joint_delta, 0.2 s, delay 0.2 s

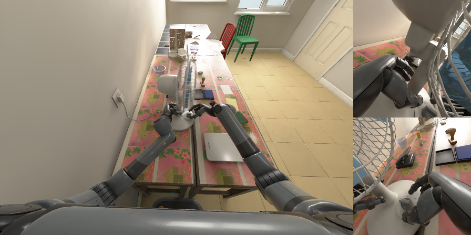R joints 21 23 -19 86 62 -53 35, 631 -81 806, -14 81 -58, 98 4 -19, 28, tips 17 16 124, 26 77 125, 6 44 75, -13 40 67. L joints 11 12 -37 91 -29 -39 122, 637 9 841, 53 -68 -50, -79 -62 1, 45, tips 17 -13 124, 26 -75 125, 6 -76 125, -15 -76 121. Torso joints 630. Camera 127 2 1380, 63 2 -77, 3 -100 0

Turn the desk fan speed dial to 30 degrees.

R502491491492492506500501t500500500i500500500m500500501r500500501 L499500500501500499500486t500493500i500508500m500508500r500508500
